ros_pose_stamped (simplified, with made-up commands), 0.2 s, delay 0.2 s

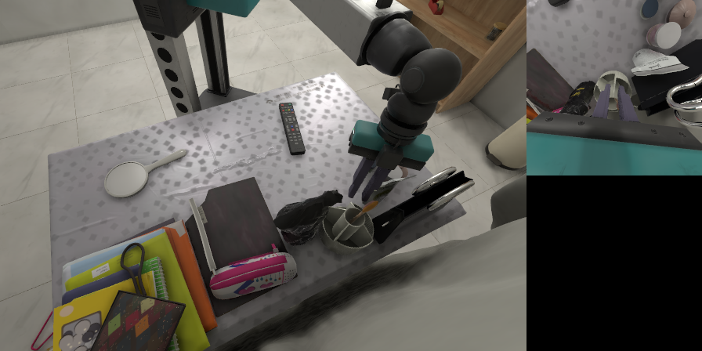R 632 -659 124, 1 -19 -98, 100 6 0, 18. Camera 505 -976 608, -15 50 -85, 94 34 3
pose: {position: {x: 0.6321, y: -0.6592, z: 0.1241}, orientation: {x: 0.683, y: 0.724, z: -0.066, w: 0.070}}
gripper: {position: 0.0183}

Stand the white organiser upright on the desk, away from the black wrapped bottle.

pose: {position: {x: 0.6347, y: -0.6638, z: 0.1073}, orientation: {x: 0.689, y: 0.719, z: -0.067, w: 0.069}}
